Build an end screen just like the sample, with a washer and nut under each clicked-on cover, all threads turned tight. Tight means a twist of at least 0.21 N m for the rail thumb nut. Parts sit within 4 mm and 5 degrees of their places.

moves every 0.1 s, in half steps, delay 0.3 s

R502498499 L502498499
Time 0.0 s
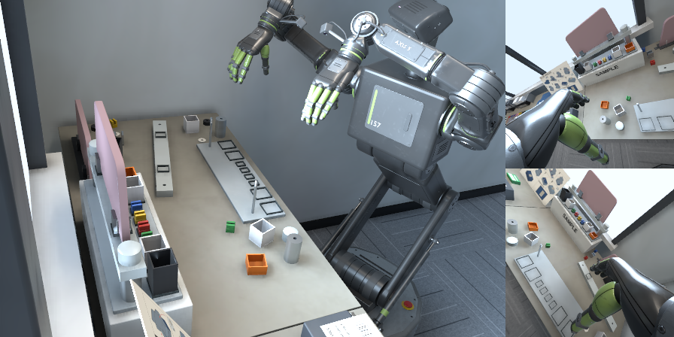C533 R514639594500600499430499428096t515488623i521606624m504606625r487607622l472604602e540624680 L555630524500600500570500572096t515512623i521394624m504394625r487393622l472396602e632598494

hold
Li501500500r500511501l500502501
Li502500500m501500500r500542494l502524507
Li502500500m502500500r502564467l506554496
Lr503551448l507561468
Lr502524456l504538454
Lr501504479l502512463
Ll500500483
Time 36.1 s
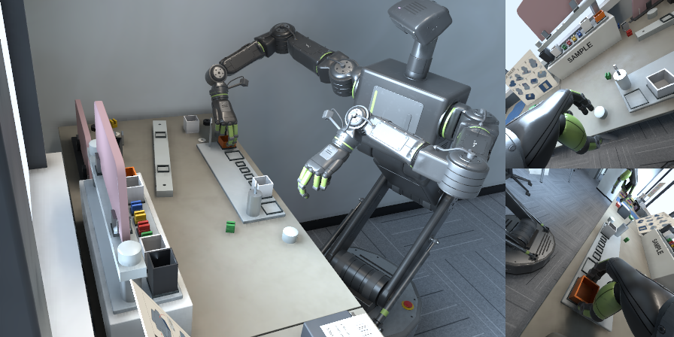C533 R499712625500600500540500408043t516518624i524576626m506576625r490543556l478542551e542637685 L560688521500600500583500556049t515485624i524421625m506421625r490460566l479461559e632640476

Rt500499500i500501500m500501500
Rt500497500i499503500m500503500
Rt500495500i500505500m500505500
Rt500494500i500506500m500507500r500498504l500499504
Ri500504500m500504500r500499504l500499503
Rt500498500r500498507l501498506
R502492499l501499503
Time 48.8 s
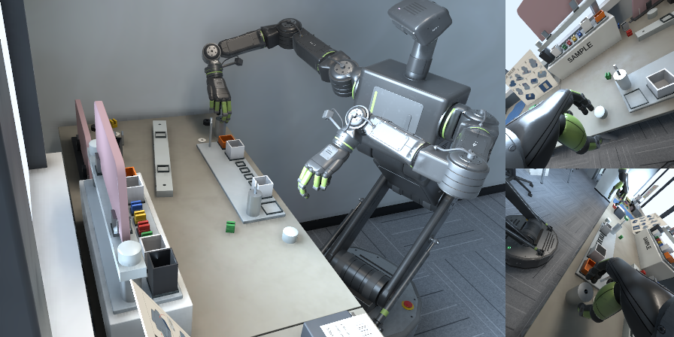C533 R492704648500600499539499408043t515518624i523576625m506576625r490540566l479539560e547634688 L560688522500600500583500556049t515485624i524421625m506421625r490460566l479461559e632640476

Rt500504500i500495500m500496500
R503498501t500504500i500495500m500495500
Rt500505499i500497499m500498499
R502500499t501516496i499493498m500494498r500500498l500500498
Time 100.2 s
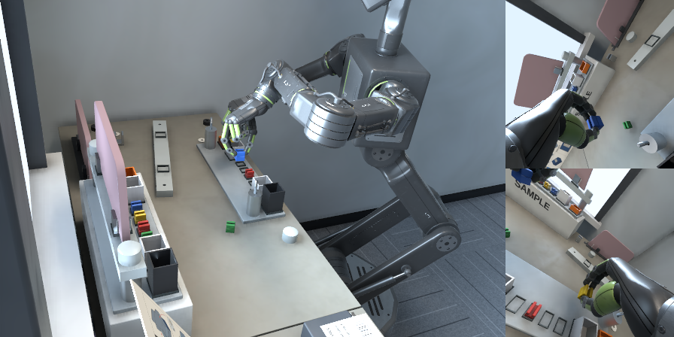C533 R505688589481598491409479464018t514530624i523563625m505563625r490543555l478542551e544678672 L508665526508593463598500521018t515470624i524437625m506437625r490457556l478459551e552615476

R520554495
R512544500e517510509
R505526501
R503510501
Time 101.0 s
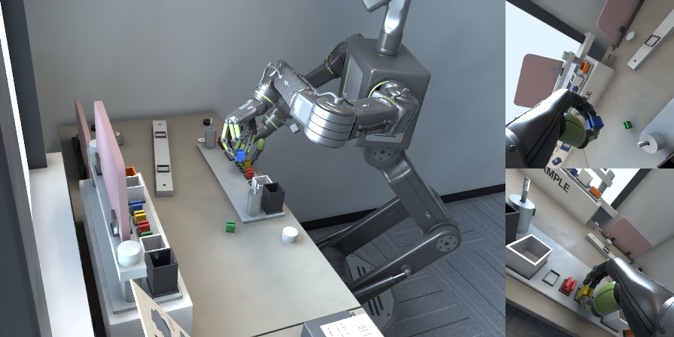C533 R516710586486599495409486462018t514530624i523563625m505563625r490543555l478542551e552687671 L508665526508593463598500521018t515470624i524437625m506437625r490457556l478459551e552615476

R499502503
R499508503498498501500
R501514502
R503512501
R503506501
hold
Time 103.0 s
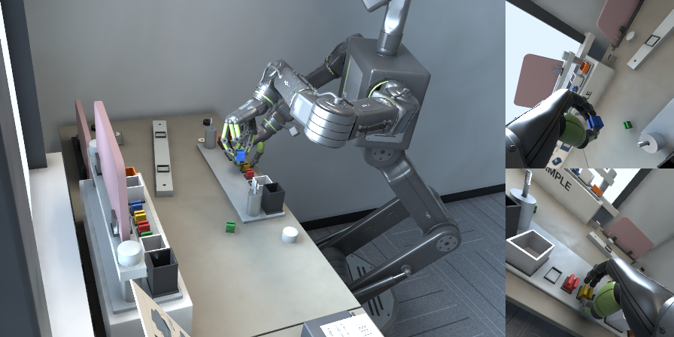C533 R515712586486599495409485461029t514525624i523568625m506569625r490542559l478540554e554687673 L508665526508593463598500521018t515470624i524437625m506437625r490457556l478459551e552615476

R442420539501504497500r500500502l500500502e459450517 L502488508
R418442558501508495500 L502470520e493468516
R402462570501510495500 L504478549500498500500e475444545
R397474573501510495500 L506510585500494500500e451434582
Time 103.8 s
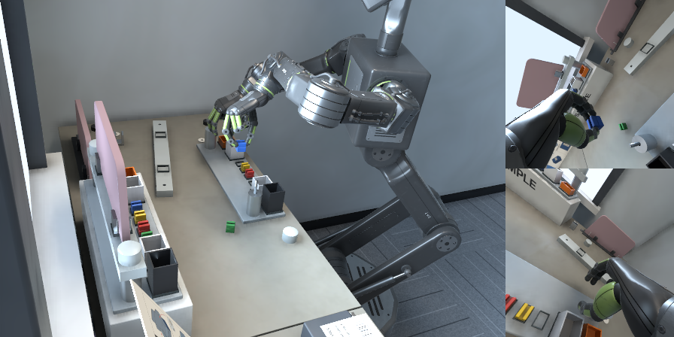C533 R490690603491600497406491468041t515519624i523574626m507575625r490540566l478539559e543671680 L508664539509593463597500524018t515470624i524437625m506437625r490457556l478459551e542604492

R399480569502510496500 L509564606500494500500
R398480567501508497500 L509564606500494500500
R398486567501508497500 L508564604501494502500e478546615
R403494567501510495500 L506564601501492502500e488558609
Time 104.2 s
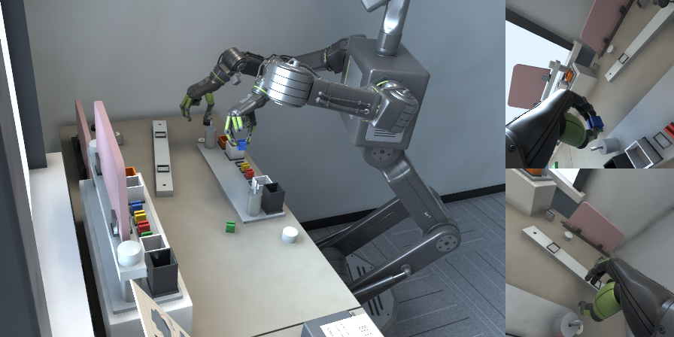C533 R467687619496600498404495474041t515519624i523574626m507575625r490540566l478539559e539664681 L510678563511592463596500529018t515470624i524437625m506437625r490457556l478459551e529613517

R419508555502510496500 L506562589e494588585
R443524536e487486478 L506554569503496501500e501596560
R469526518e490498480 L506548545503496501500e506582541
R490514506e496502489 L505546532e511570531
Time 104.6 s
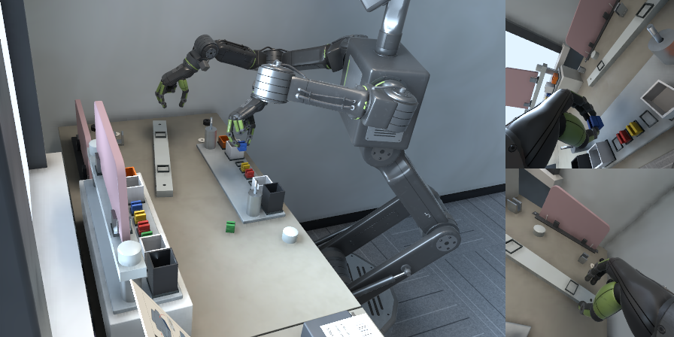C533 R445685634500600498402500481041t515519624i523575626m507575625r490540566l478539559e533656675 L511693586513592464594500535018t515470624i524437625m506437625r490457556l478459551e526627540

L503546521e511560519
L504548507e511560507
L502536499e509546504
L501518497e506528499
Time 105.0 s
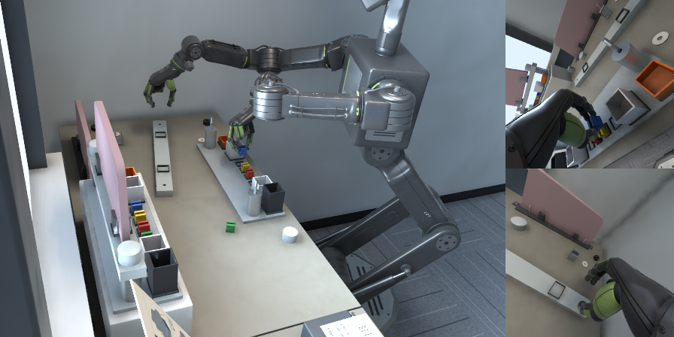C533 R439690638500600499402500482041t515519624i523575626m507575625r490540566l478539559e532656673 L512702595514592465593499537018t515470624i524437625m506437625r490457556l478459551e527640546

Le504518500
hold
hold
hold
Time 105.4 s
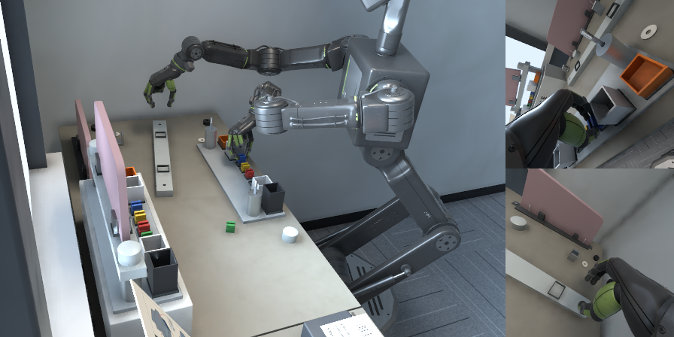C533 R439690638500600499402499482041t515519624i523575626m507575625r490540566l478539559e532656673 L512710596514593465593500537018t515470624i524437625m506437625r490457556l478459551e529650547

hold
hold
R502496496 L501498495
R501496495
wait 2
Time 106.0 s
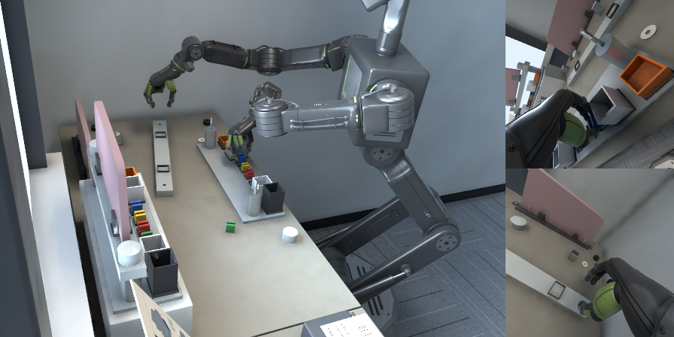C533 R439690638500600499402499482041t515519624i523575626m507575625r490540566l478539559e532656673 L512710596514593465593500537018t515470624i524437625m506437625r490457556l478459551e529651547

hold
L502498499498500501500
L500500500497498502500
L500508500
L502514499e505518501
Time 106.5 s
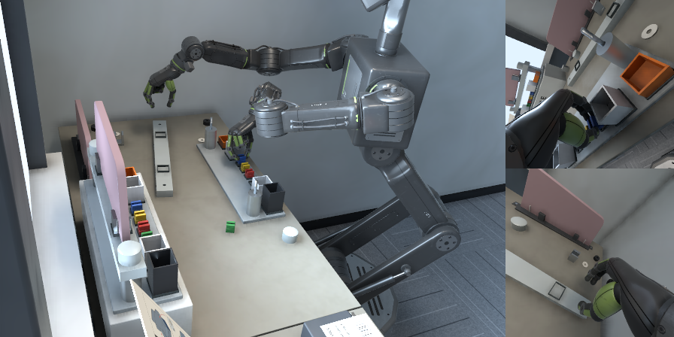C533 R439690637500600499402499482041t515519624i523575626m507575625r490540566l478539559e532656673 L512710596514592465593500537018t515470624i524437625m506437625r490457556l478459551e529651547

L503512498e505520501
Le504514500
hold
hold
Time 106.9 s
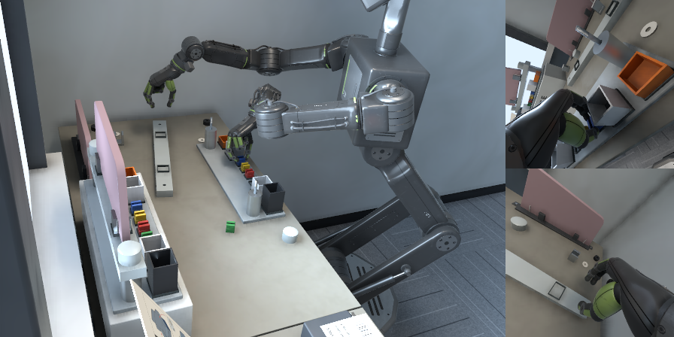C533 R439690638500600499402499482041t515519624i523575626m507575625r490540566l478539559e532656673 L512713596514592464593501537018t515470624i524437625m506437625r490457556l478459551e530653547

hold
Lt501490497i499505499m500505498
Lt500501500i500501500m500501500
Lt500502500i500498500m500498500
Lt500503500i500496500m500497500
L502500499i500497500
L502500499
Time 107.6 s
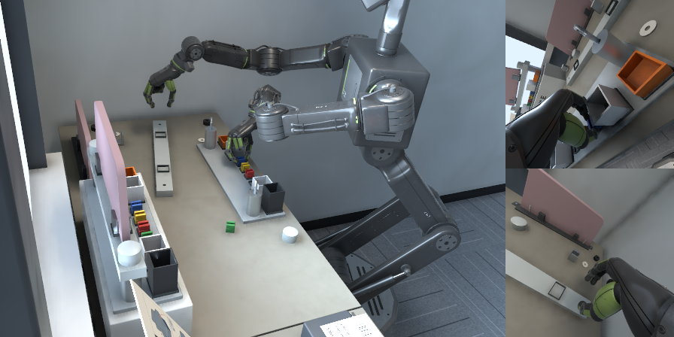C533 R439690637500600499402499482041t515519624i523575626m507575625r490540566l478539559e532656673 L512713596514592464593501537020t515472624i524436625m506436626r490457556l478459551e530654547

L502484499m500498500r500501502l500501502e495484503
L502456499r500502506l501502505e488456503
L501426490t500504500i500496500m500495500r500501505l500501504e480424491
L499404475503502501500r500501503l501502503e479410473
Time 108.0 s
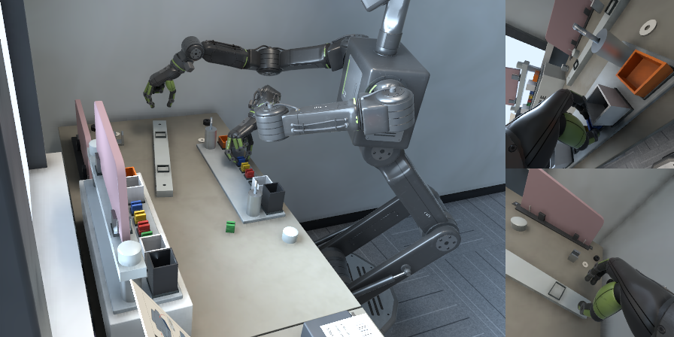C533 R439690637500600499402499482041t515519624i523575626m507575625r490540566l478539559e532656673 L512713596514592464593501537025t515474624i524433625m506434625r490457556l478459551e530654547

L497414444507508500500r500502504l501501504e481410432
Re499500498 L495452405513514502500e487410389
L495484378516516500500e503424356
L496494368517518501500r500500502l500500501e523452342
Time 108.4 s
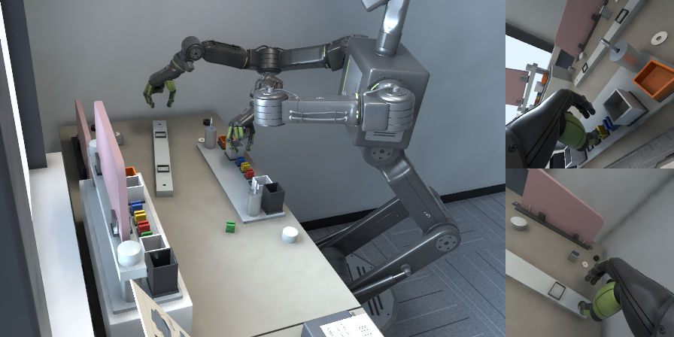C533 R439690638500600499402499482041t515519624i523575626m507575625r490540566l478539559e532656673 L511697593512593465593501536033t515477624i524430625m506429625r490459561l478461556e526635540

L495496370517518501500l500500501e542476336
L496496372517518501500r500499501
L494496373515518502500r500499501
L495498370515518502500
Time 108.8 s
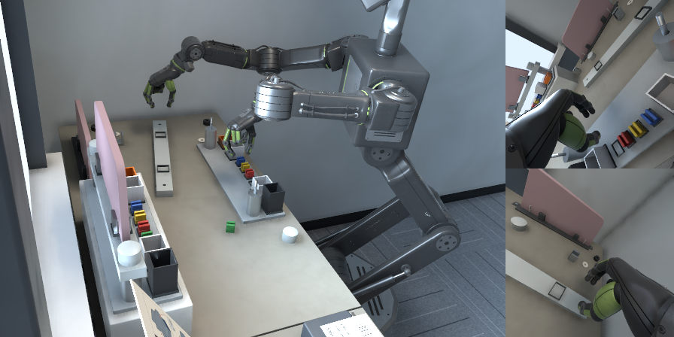C533 R439690637500600499402499482041t515519624i523575626m507575625r490540566l478539559e531656673 L509693571508596474597499525034t515478624i524429625m506429625r490461565l479461559e528625516

L494498369515518502500
L494498369518518503500
L494504380516518504500
L495518394515516502500
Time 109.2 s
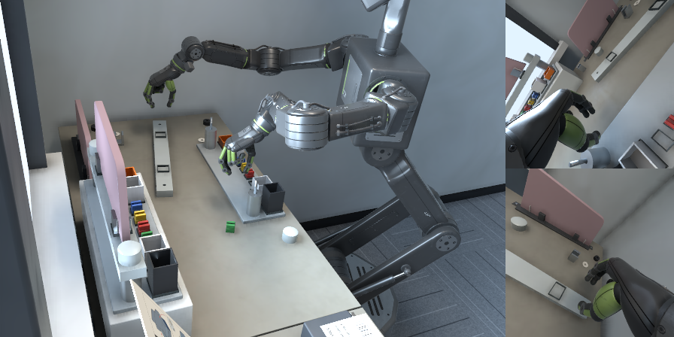C533 R439690637500600499402499482041t515519624i523575626m507575625r490540566l478539559e532656673 L507693540503599486600498509034t515478624i524429625m506429625r490460566l479461559e554625473

L496536423510510501500
L498550457505504501500
L498556485
L501554497
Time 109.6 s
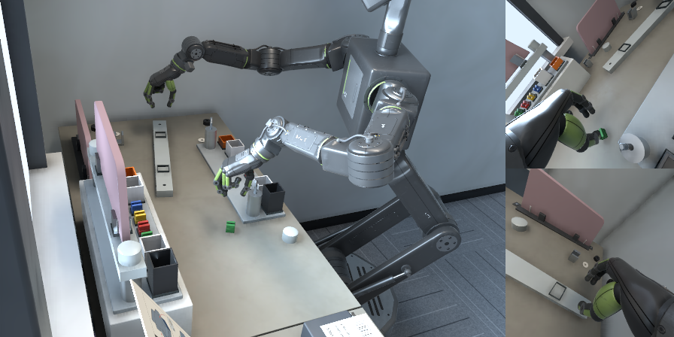C533 R439690637500600499402499482041t515519624i523575626m507575625r490540566l478539559e532656673 L506696516500600498600500497034t515478624i524429625m506429625r490460566l479461559e580629458

L503538501498500501500
L503518501
L501504502
hold
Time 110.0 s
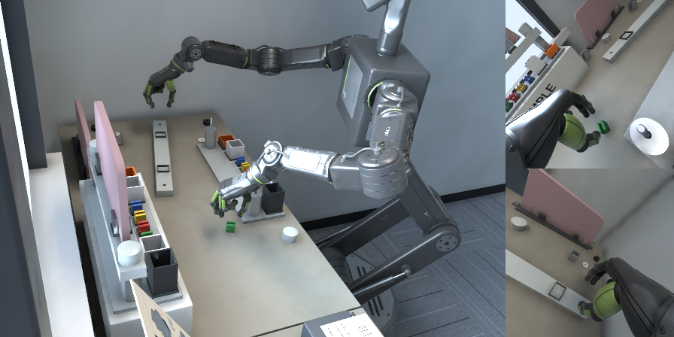C533 R439690637500600499402499482041t515519624i523575626m507575625r490540566l478539559e531656673 L505708513500600500600500496034t515478624i524429625m506429625r490460566l479461559e579632458

hold
hold
hold
hold
L502496503
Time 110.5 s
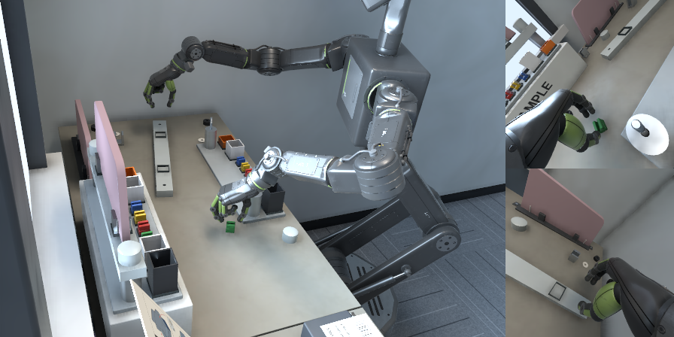C533 R439690637500600499402499482041t515519624i523575626m507575625r490540566l478539559e532656673 L505710512500600499600500496034t515478624i524429625m506429625r490460566l479461559e579633459

hold
L502498503
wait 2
L501520502t500496501i500505500m500505500e488498503
L500538500
L500528500t500496500i500505500m500505500
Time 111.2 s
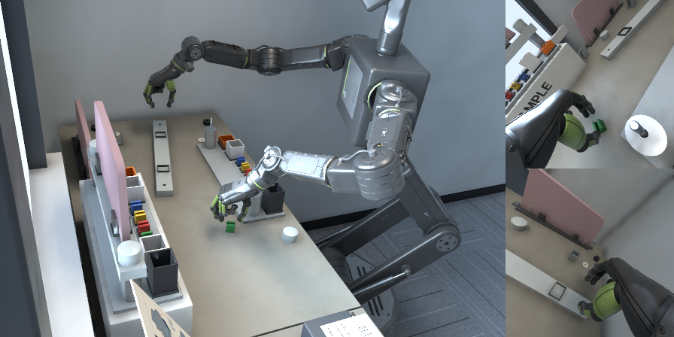C533 R439690637500600499402499482041t515519624i523575626m507575625r490540566l478539559e532656673 L505710513500600499600500496034t515478624i524429625m506429625r490460566l479461559e578633459

L501510502t500494500i500505500m500505500
Li500505500m500505500
Lt500495500i500505500m500505500
Lt501496499i500502499m500502499
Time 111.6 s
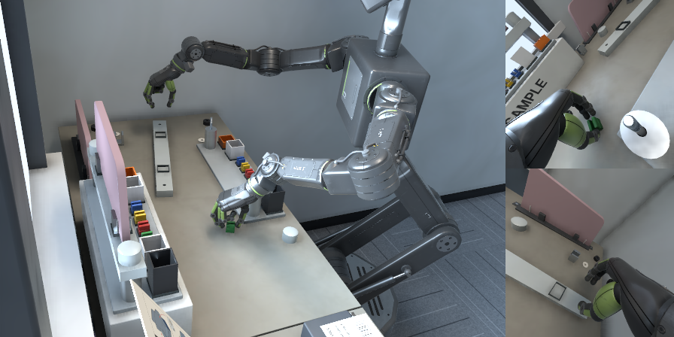C533 R439690637500600499402499482041t515519624i523575626m507575625r490540566l478539559e531656673 L505715513500600499600500496026t515474625i524434625m506433625r490460566l479461559e576634460

L503500501t502487496i499505498m500505497r500500498l500499498
Lt502479493i498509497m499508496r500500497l501500497
Lt502478493i498510497m499510496l501499497
L503494501t502479493i498511497m499511496r500500497l501499497
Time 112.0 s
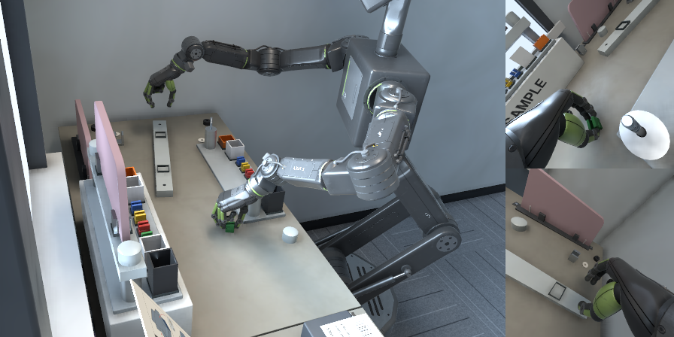C533 R439690637500600499402499482041t515519624i523575626m507575625r490540566l478539559e531656673 L505716513500600499600500496020t515471625i524437625m506437625r490460566l479461559e576634460

L503470501i499512496r500500497
L501440502m500510496l500500498
L502410508501500502500r500500497l500500498
L505392520500498500500
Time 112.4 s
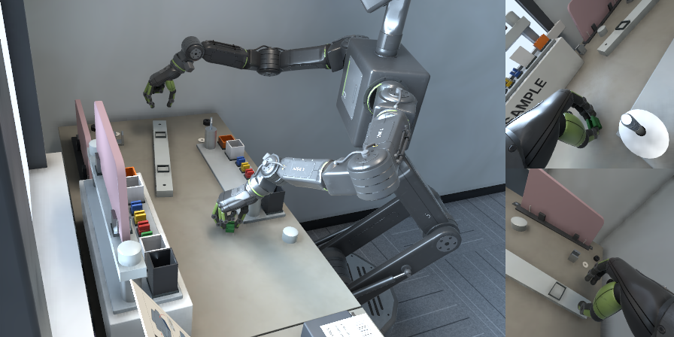C533 R439690637500600499402499482041t515519624i523575626m507575625r490540566l478539559e531656673 L505713513500600499600500496018t515470624i523437625m506437625r490460562l479460555e577633459

L516398551500490500500r500499497l500499498
L526418582500482500500e445468521
L533450606499476498500e403470544
L535476618499474498500r500499498l500499499e374474570
